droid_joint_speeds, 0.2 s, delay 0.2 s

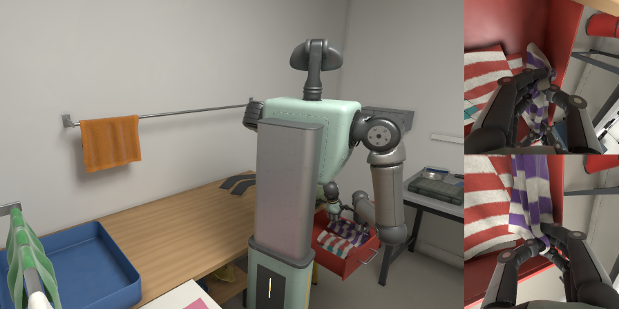R joints 0 14 -32 94 12 -66 35, 514 -151 749, 43 -6 -90, 88 -20 43, 0, tips 0 -3 141, 23 4 144, 0 15 148, -23 -1 142. L joints 66 9 -118 77 -35 -36 -42, 539 -13 748, 41 -12 -90, 89 -17 43, 1, tips 0 5 141, 23 -2 143, 0 -14 148, -23 -5 145. Torso joints 836. Base. Camera -907 -389 1550, 76 58 -30, 61 -79 1

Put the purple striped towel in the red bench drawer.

[-0.02, 0.05, -0.12, 0.02, 0.11, 0.03, 0.01, 1.00, 0.000, 0.000, 0.000, 0.000, 0.000, 0.000, 0.000, 0.000, 0.000, 0.000, 0.000, 0.000, -0.03, 0.01, -0.02, 0.04, 0.03, -0.05, 0.01, 1.00, 0.000, 0.000, 0.000, 0.000, 0.000, 0.000, 0.000, 0.000, 0.000, 0.000, 0.000, 0.000, 0.000, 0.000, 0.000, 0.00]
